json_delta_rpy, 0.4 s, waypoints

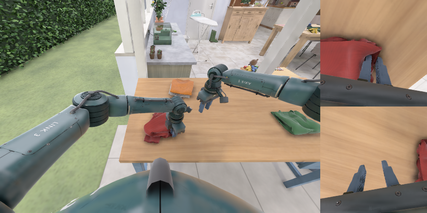R 550 -233 928, 0 0 -100, -51 86 0, 36. L 456 -70 835, 0 0 -100, -92 -38 0, 11. Base. Head 0 45. Camera 111 0 1377, 71 0 -70, 0 -100 0

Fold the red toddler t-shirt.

{"right": {"position": {"x": 0.1, "y": 0.0, "z": 0.0}}, "left": {"position": {"x": 3.6, "y": 1.7, "z": -1.0}, "grip": 0.00}, "base": {"forward": -0.1, "left": 0.0, "turn_left": 0.0}, "head": {"pan": 0.0, "tilt": 0.1}}
